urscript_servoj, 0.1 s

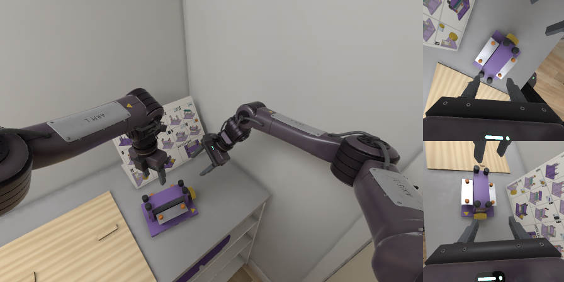R joints 73 41 -78 68 -58 16 8, 639 -149 193, 21 60 -77, 91 18 38, 68. L joints 101 -5 -121 48 -72 29 99, 606 12 219, 0 0 -100, -72 -70 0, 59. Torso joints 873. Base. Camera 138 -29 734, 73 -25 -64, -32 -95 0
servoj([1.2705, 0.7117, -1.3533, 1.1795, -1.0193, 0.2801, 0.1407]) # right
rq_move(97) # right
servoj([1.7632, -0.0920, -2.1159, 0.8366, -1.2596, 0.5129, 1.7287]) # left
rq_move(118) # left
set_torso([0.873])
set_base([0.000, 0.000, 0.0000])

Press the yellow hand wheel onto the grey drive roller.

servoj([1.2716, 0.7153, -1.3513, 1.1847, -1.0233, 0.2814, 0.1424]) # right
servoj([1.7661, -0.0898, -2.1130, 0.8427, -1.2628, 0.5116, 1.7301]) # left
rq_move(92) # left
set_base([0.000, 0.000, -0.0006])
